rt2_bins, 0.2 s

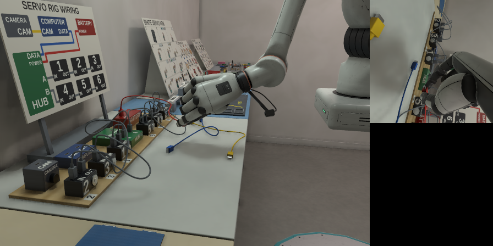R 605 233 83, 74 -37 -56, 48 87 5, 0, tips 31 55 175, 31 87 178, 8 53 98, -14 52 85, -30 52 79. Base. Camera 392 1161 344, 22 -94 -28, -97 -23 1

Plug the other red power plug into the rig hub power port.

0 131 110 143 126 134 146 255 128 128 128 128 128 128 128 128 128 128 128 128 128 128 128 128 128 128
